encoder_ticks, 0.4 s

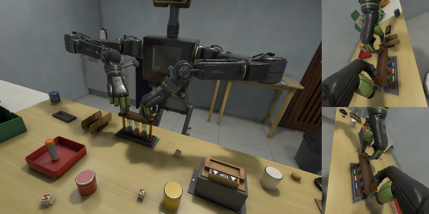R joints 96 45 -96 122 72 -55 36, 422 -65 132, 0 -1 -100, 67 74 -1, 18, tips 14 31 124, 24 64 125, 6 63 125, -10 40 58, -21 40 52. L joints 97 47 -97 118 85 -50 16, 426 69 130, -2 0 -100, -52 85 1, 18, tips 15 -28 124, 25 -62 126, 6 -59 125, -10 -40 59, -21 -39 54. Torso joints 363. Base. Camera 912 279 466, -83 -29 -48, -37 93 7
3143,2564,959,3441,2872,1418,2453,18,14,31,124,24,64,125,6,63,125,-10,40,58,-21,40,52,3153,2577,942,3388,3013,1477,2228,18,15,-28,124,25,-62,126,6,-59,125,-10,-40,59,-21,-39,54,363,0,0,2048

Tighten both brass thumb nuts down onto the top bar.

3139,2449,967,3491,2687,1113,3024,3,17,44,120,23,57,123,6,57,122,-10,42,56,-21,41,51,3044,2520,1074,3201,3337,1319,1567,2,15,-42,120,23,-53,123,6,-52,122,-10,-42,57,-21,-40,52,364,0,0,2048
